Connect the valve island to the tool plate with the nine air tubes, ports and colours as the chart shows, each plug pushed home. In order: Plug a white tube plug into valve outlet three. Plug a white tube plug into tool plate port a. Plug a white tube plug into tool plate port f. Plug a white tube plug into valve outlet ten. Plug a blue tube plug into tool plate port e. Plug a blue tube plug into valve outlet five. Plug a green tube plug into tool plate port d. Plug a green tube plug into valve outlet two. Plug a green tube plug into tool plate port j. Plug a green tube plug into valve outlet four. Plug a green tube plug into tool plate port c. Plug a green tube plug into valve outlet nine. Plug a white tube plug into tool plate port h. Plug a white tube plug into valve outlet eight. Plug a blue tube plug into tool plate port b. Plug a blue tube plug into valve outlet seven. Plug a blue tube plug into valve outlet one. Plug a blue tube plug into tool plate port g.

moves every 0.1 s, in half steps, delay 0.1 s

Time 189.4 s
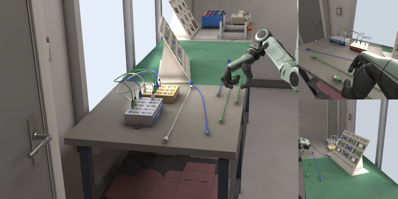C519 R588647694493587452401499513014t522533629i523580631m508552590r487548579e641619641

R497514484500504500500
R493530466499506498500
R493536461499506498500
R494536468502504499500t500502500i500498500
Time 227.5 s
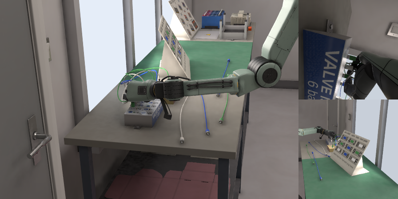C519 R481641667494539592401490498000t519542628i525567631m508554576r487552568e599610634

hold
hold
hold
hold
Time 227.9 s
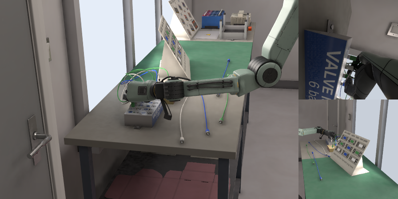C519 R481642667494539592401489498000t518543628i525567631m508554576r487552568e599610634

hold
hold
R500514500
R497502499t507518491i504482489
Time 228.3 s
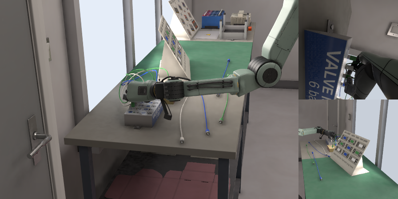C519 R481642667494539592401489498000t518543628i525567631m508554576r487552568e599610634

R497500499503500496500t506512494i502488492m500499503r500498502
R499500498t504503498i500500497m500500507r500497508
Rt503496500i499508499m500499512r500498507
Rt503495501i499509500r500498508
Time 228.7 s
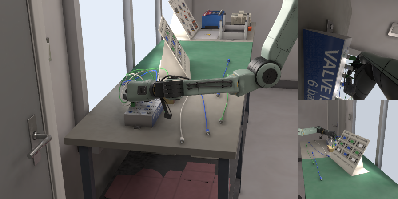C519 R481641667494539592400491498000t520542628i524568630m508553581r487549573e599610634

Rt503494501i499508501m500500508r500499506
Rt501497500i500503500m500501505
Rt500499500
Ri500499500m499501503
